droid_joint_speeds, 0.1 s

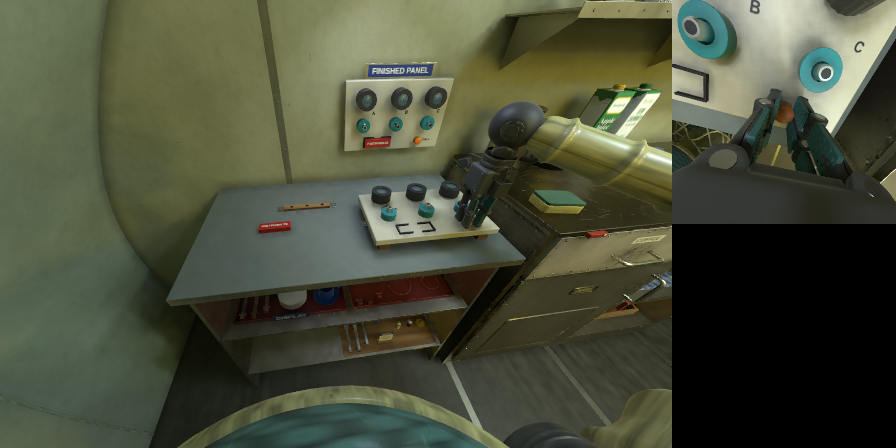R joints 129 79 69 123 -74 -101 43, 546 -426 68, 0 1 -100, 1 -100 -1, 20. Torso joints 398. Base. Head -8 40. Camera 134 -13 436, 76 -11 -64, -14 -99 0

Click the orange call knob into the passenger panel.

[0.00, 0.00, 0.00, 0.00, 0.00, 0.00, 0.00, 0.67, 0.000, 0.000, 0.000, 0.00, 0.00, 0.00]
